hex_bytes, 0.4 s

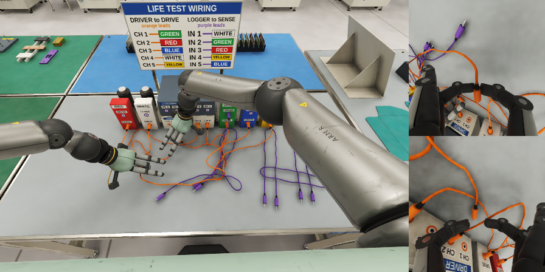R -106 655 483, -23 97 1, -50 -11 -86, 23, tips 0 -21 129, 23 103 129, 0 20 130, -23 99 132. L -227 631 313, 43 89 14, -90 42 13, 5, tips 0 13 128, 23 -85 143, 0 -10 130, -23 -81 144. Base. Head -2 53. Camera 695, 0 80 60, 100 0 0

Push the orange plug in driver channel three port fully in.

8507D398B80A7FE830D0C800800800800800800800800800800800800800800800800800800FFF800800800800800800800800800800800800800800800800800
